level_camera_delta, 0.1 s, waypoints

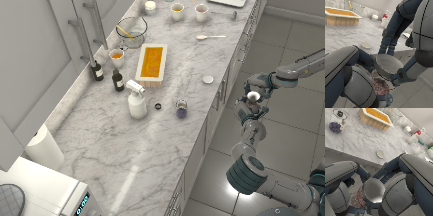R 315 1135 886, 1 100 1, -64 0 77, 45, tips 15 15 122, 25 75 123, 7 75 123, -8 28 64, -17 31 56. L 317 1187 884, 58 50 64, 75 -1 -67, 46, tips 15 -15 122, 24 -76 123, 6 -77 123, -8 -29 64, -17 -31 57. Camera 1274, -4 80 59, 100 5 0

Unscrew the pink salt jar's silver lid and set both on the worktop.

R500500500499474500486t505539486i496479496m499482493r500500499l501500501 L500502500501510500486t504461485i498521496m500521493r499500499l502501502
